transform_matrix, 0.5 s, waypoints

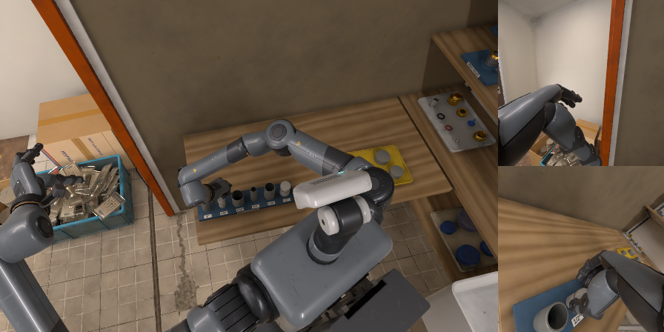R 496 20 80, 0 0 -100, 20 -98 0, 35, tips 16 19 123, 26 71 124, 6 71 124, -13 40 66. L 566 373 571, 51 -53 -67, -86 -37 -36, 96, tips 17 13 122, 29 -106 123, 6 -107 125, -18 -107 121. Camera -19 228 1208, 42 -29 -86, -59 -80 -2
right matrix: 0.979 0.204 0.001 0.496 0.204 -0.979 0.002 0.020 0.001 -0.002 -1.000 0.080; gripper: 0.035; thumb: 0.016 0.019 0.123; index: 0.026 0.071 0.124; middle: 0.006 0.071 0.124; ring: -0.013 0.040 0.066
left matrix: 0.060 -0.858 0.510 0.566 -0.760 -0.371 -0.534 0.373 0.647 -0.355 -0.674 0.571; gripper: 0.096; thumb: 0.017 0.013 0.122; index: 0.029 -0.106 0.123; middle: 0.006 -0.107 0.125; ring: -0.018 -0.107 0.121

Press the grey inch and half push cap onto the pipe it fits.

right matrix: 0.979 0.206 0.002 0.497 0.206 -0.979 0.003 0.020 0.003 -0.003 -1.000 0.103; gripper: 0.033; thumb: 0.017 0.021 0.123; index: 0.025 0.070 0.124; middle: 0.006 0.072 0.124; ring: -0.013 0.041 0.066
left matrix: 0.060 -0.858 0.510 0.566 -0.760 -0.370 -0.534 0.372 0.647 -0.356 -0.674 0.571
